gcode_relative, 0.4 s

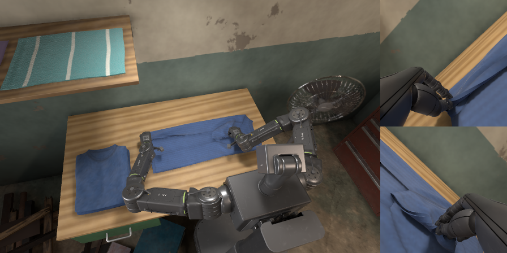R 510 -86 35, 31 -1 -95, 95 -3 31, 0, tips 11 37 105, 18 45 106, 2 44 106, -11 40 102, -24 41 92. L 610 398 31, 43 -1 -90, -90 3 -43, 0, tips 13 -34 105, 19 -45 106, 2 -41 106, -11 -40 102, -24 -41 92. Base. Camera -158 369 1202, 55 -16 -82, -26 -97 2

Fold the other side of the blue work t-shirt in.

T1 G91 G1 X-0.8 Y0.3 Z0.2 A0.2 B1.7 C0.0 S46.5
T1 M100 (thumb) -2.7 -46.2 8.0
T1 M100 (index) 0.6 32.6 3.7
T1 M100 (middle) 0.1 26.6 2.2
T1 M100 (ring) 0.4 20.5 -0.7
T1 M100 (little) 1.2 21.5 -1.3
T2 G91 G1 X-0.2 Y0.0 Z0.3 A-0.2 B1.8 C0.0 S46.4
T2 M100 (thumb) -2.8 42.8 8.5
T2 M100 (index) 0.6 -34.3 3.2
T2 M100 (middle) 0.0 -26.7 1.6
T2 M100 (ring) 0.5 -19.6 -0.7
T2 M100 (little) 2.5 -21.7 -1.4
